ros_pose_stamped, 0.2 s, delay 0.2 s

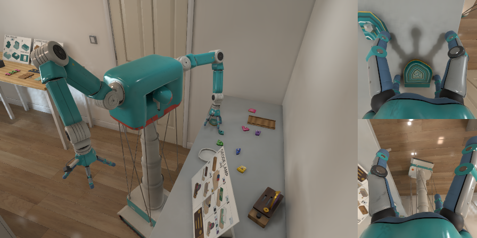R 201 -527 329, 0 2 -100, -86 50 1, 126, tips 0 -73 123, 96 0 109, 0 72 123, -95 0 110. L 202 482 21, 6 -19 -98, -46 -88 14, 126, tips 0 71 123, 71 0 123, 0 -71 123, -71 0 123. Base. Camera 882 -815 1058, -51 65 -57, 78 63 2
right_pose: {position: {x: 0.2014, y: -0.5272, z: 0.3286}, orientation: {x: -0.498, y: 0.867, z: 0.007, w: 0.005}}
right_gripper: {position: 0.1261}
right_thumb: {thumb_x: 0.0000, thumb_y: -0.0731, thumb_z: 0.1228}
right_index: {index_x: 0.0960, index_y: 0.0000, index_z: 0.1087}
right_middle: {middle_x: 0.0000, middle_y: 0.0724, middle_z: 0.1232}
right_ring: {ring_x: -0.0948, ring_y: 0.0000, ring_z: 0.1098}
left_pose: {position: {x: 0.2017, y: 0.4819, z: 0.0210}, orientation: {x: 0.967, y: -0.232, z: 0.053, w: 0.086}}
left_gripper: {position: 0.1261}
left_thumb: {thumb_x: 0.0000, thumb_y: 0.0714, thumb_z: 0.1229}
left_index: {index_x: 0.0709, index_y: 0.0000, index_z: 0.1231}
left_middle: {middle_x: 0.0000, middle_y: -0.0713, middle_z: 0.1230}
left_ring: {ring_x: -0.0710, ring_y: 0.0000, ring_z: 0.1229}
base: {forward: 0.0000, left: 0.0000, turn_left: 0.000}

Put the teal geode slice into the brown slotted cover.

right_pose: {position: {x: 0.2013, y: -0.5269, z: 0.3287}, orientation: {x: -0.498, y: 0.867, z: 0.007, w: 0.005}}
right_index: {index_x: 0.0966, index_y: 0.0000, index_z: 0.1089}
right_middle: {middle_x: 0.0000, middle_y: 0.0732, middle_z: 0.1230}
right_ring: {ring_x: -0.0969, ring_y: 0.0000, ring_z: 0.1078}
left_pose: {position: {x: 0.2016, y: 0.4820, z: 0.0206}, orientation: {x: 0.967, y: -0.232, z: 0.054, w: 0.087}}
left_gripper: {position: 0.1106}
left_thumb: {thumb_x: 0.0000, thumb_y: 0.0604, thumb_z: 0.1229}
left_index: {index_x: 0.0604, index_y: 0.0000, index_z: 0.1231}
left_middle: {middle_x: 0.0000, middle_y: -0.0607, middle_z: 0.1230}
left_ring: {ring_x: -0.0600, ring_y: 0.0000, ring_z: 0.1229}
